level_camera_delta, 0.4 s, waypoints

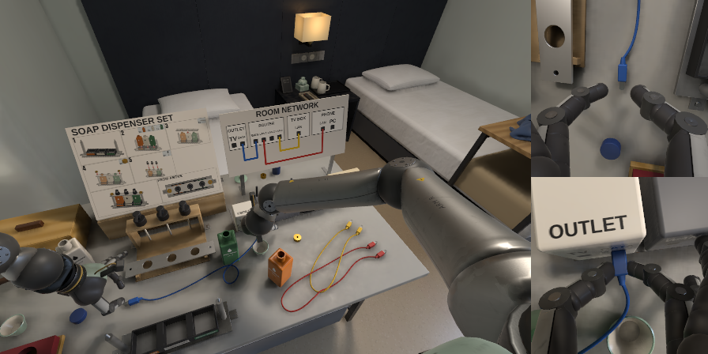R -42 710 526, -12 83 54, 97 -2 25, 8, tips 0 -13 144, 23 79 144, 0 13 146, -23 78 145. L -390 677 282, 20 96 20, 34 13 -93, 22, tips 0 21 145, 23 -102 129, 0 -19 146, -23 -102 129. Base. Camera 1541, 0 68 74, 100 0 0

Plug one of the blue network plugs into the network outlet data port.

R502498499501498501492t500527485i500500500m500460473r500500500 L499501502500500500501t500500500i500500500m500500500r500500500 B501500500
